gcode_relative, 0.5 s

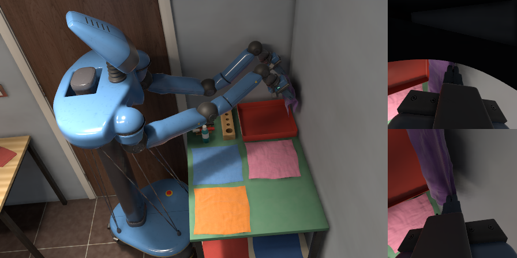R 817 98 1048, 66 0 -75, 75 -1 66, 2. L 817 296 1048, 66 -1 -75, 75 0 66, 3. Base. Camera 418 -1282 2217, -5 72 -69, 99 -3 -11

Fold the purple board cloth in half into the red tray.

T1 G91 G1 X0.0 Y-0.3 Z0.0 A0.0 B0.0 C0.0 S1.4
T2 G91 G1 X0.3 Y-0.7 Z0.1 A0.0 B0.0 C0.0 S4.0
M100 (base) 0.0 -0.3 0.0
